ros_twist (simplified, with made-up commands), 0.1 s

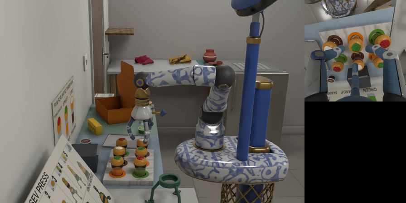R 394 173 147, 0 1 -100, 65 76 1, 58, tips 0 -37 147, 32 18 147, -32 18 146. Base. Camera 418 1578 747, -5 -95 -30, -100 4 1

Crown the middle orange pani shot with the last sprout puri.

twist: {linear: {x: -0.015, y: -0.009, z: 0.083}, angular: {x: 0.00, y: 0.00, z: 0.00}}
gripper: {position: 0.058}
thumb: {thumb_x: 0.000, thumb_y: 0.000, thumb_z: 0.000}
index: {index_x: 0.000, index_y: 0.000, index_z: 0.000}
middle: {middle_x: 0.000, middle_y: 0.000, middle_z: 0.000}
cmd_vel: {linear: {x: 0.000, y: 0.000}, angular: {z: 0.00}}
